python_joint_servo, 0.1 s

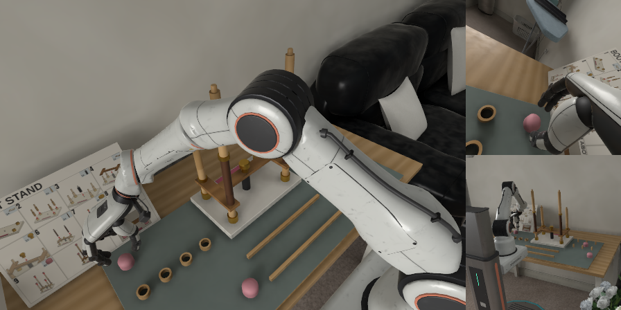R joints -21 46 83 38 43 -98, 667 362 79, 0 -1 -100, 32 95 -1, 58, tips 22 27 177, 34 106 178, 9 106 178, -14 58 94, -30 56 85. Torso joints 496. Base. Camera 84 351 781, 62 -45 -65, -65 -76 -9
arm.servo_j([-0.375, 0.795, 1.445, 0.670, 0.743, -1.703])
arm.gripper.move(0.058)
arm.move_thumb(0.022, 0.027, 0.177)
arm.move_index(0.034, 0.106, 0.178)
arm.move_middle(0.009, 0.106, 0.178)
arm.move_ring(-0.014, 0.058, 0.094)
arm.move_little(-0.030, 0.056, 0.085)
torso.move(0.496)
base.move(0.000, 0.000, 0.000)

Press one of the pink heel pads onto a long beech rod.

arm.servo_j([-0.375, 0.794, 1.449, 0.681, 0.738, -1.713])
arm.gripper.move(0.057)
arm.move_middle(0.009, 0.105, 0.178)
arm.move_little(-0.031, 0.056, 0.084)
